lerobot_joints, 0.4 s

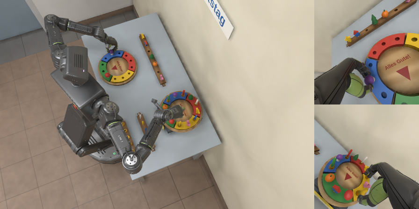R joints 59 111 -64 132 69 -49 44, 351 -431 235, 5 -1 -100, 99 -15 5, 60, tips 15 9 125, 24 84 126, 6 84 125, -10 40 66, -21 39 60. L joints 69 72 -89 120 61 -60 43, 386 278 81, -28 3 -96, -94 21 29, 24, tips 15 -27 125, 24 -65 126, 6 -66 125, -10 -42 58, -22 -41 52. Torso joints 454. Base. Camera -72 -722 1712, 24 26 -93, 74 -67 1
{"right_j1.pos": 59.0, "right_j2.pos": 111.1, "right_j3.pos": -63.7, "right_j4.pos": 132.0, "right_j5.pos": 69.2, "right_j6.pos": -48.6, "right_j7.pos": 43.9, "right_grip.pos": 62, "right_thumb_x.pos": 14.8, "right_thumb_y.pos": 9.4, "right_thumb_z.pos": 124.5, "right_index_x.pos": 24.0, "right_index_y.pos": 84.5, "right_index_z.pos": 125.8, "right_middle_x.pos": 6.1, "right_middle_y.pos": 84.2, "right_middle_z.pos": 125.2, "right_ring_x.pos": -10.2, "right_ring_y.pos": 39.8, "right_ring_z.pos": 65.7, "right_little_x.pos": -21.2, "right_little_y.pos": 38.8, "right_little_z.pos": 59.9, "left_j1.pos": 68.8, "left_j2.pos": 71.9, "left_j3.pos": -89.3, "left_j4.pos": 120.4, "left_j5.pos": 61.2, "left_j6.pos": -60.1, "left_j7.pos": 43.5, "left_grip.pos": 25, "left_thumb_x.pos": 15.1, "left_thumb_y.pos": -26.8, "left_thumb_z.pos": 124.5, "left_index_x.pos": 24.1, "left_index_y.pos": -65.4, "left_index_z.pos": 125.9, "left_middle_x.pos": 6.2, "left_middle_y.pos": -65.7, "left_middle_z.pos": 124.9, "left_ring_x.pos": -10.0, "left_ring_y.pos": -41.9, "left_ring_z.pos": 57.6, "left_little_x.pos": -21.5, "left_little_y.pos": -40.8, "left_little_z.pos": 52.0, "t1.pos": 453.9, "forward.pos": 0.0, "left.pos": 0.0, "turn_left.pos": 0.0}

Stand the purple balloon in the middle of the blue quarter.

{"right_j1.pos": 59.0, "right_j2.pos": 111.1, "right_j3.pos": -63.7, "right_j4.pos": 132.0, "right_j5.pos": 69.2, "right_j6.pos": -48.6, "right_j7.pos": 43.9, "right_grip.pos": 63, "right_thumb_x.pos": 14.9, "right_thumb_y.pos": 9.4, "right_thumb_z.pos": 124.5, "right_index_x.pos": 24.0, "right_index_y.pos": 84.6, "right_index_z.pos": 125.8, "right_middle_x.pos": 6.0, "right_middle_y.pos": 84.9, "right_middle_z.pos": 125.3, "right_ring_x.pos": -10.2, "right_ring_y.pos": 39.9, "right_ring_z.pos": 65.0, "right_little_x.pos": -20.9, "right_little_y.pos": 38.7, "right_little_z.pos": 59.9, "left_j1.pos": 68.1, "left_j2.pos": 71.6, "left_j3.pos": -89.5, "left_j4.pos": 120.0, "left_j5.pos": 60.4, "left_j6.pos": -59.4, "left_j7.pos": 43.7, "left_grip.pos": 9, "left_thumb_x.pos": 15.4, "left_thumb_y.pos": -33.0, "left_thumb_z.pos": 123.4, "left_index_x.pos": 23.6, "left_index_y.pos": -62.0, "left_index_z.pos": 125.2, "left_middle_x.pos": 6.2, "left_middle_y.pos": -63.2, "left_middle_z.pos": 124.9, "left_ring_x.pos": -10.1, "left_ring_y.pos": -42.8, "left_ring_z.pos": 56.8, "left_little_x.pos": -21.1, "left_little_y.pos": -40.8, "left_little_z.pos": 52.1, "t1.pos": 453.9, "forward.pos": 0.0, "left.pos": 0.0, "turn_left.pos": 0.0}
